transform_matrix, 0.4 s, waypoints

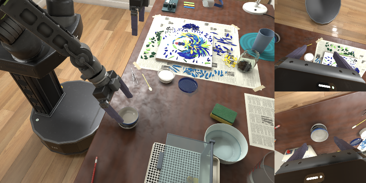R 557 -301 866, 50 0 -87, 0 100 0, 110. L 513 70 992, 0 0 -100, 0 100 0, 110. Camera 720 -723 1490, -17 62 -76, 97 26 0
right matrix: -0.866 0.003 0.500 0.557 0.003 1.000 -0.001 -0.301 -0.500 0.000 -0.866 0.866; gripper: 0.110
left matrix: -1.000 0.000 -0.003 0.513 0.000 1.000 0.001 0.070 0.003 0.001 -1.000 0.992; gripper: 0.110

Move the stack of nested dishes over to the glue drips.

right matrix: -0.867 0.001 0.499 0.543 0.002 1.000 0.001 -0.300 -0.499 0.002 -0.867 0.894
left matrix: -1.000 0.000 -0.001 0.513 0.000 1.000 0.001 0.071 0.001 0.001 -1.000 0.992
